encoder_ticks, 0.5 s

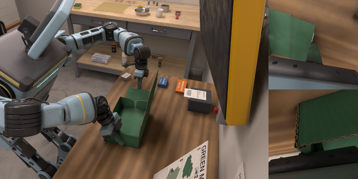R joints 146 24 -123 109 71 -58 91, 574 -101 24, 51 1 -86, -2 100 0, 10. L joints 132 54 -101 97 101 -82 44, 539 297 37, 0 -12 -99, -4 99 -12, 0. Torso joints 341. Base. Camera 802 -722 803, -22 77 -60, 95 30 3
3707,2317,647,3284,2855,1386,3085,10,3555,2663,893,3149,3197,1115,2548,0,341,0,0,2048

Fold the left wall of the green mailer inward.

3694,2307,638,3278,2829,1387,3108,9,3519,2702,940,3136,3336,1214,2471,0,341,0,0,2048
